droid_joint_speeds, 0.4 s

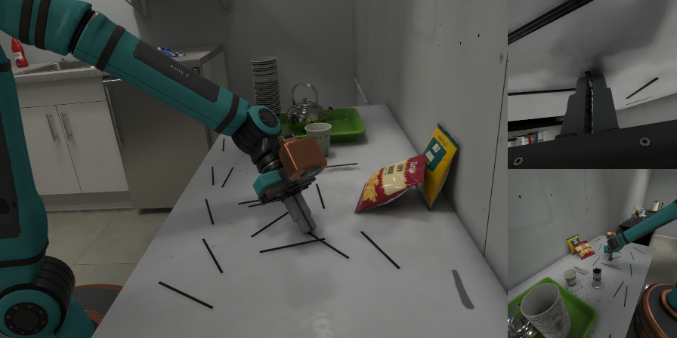R joints -38 2 127 -59 52 110, 601 235 16, 59 -39 -71, 55 83 0, 4. Camera 857 -414 431, -44 81 -38, 89 44 -11

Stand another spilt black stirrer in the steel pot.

[0.10, -0.08, -0.07, 0.40, -0.08, -0.50, 0.94]
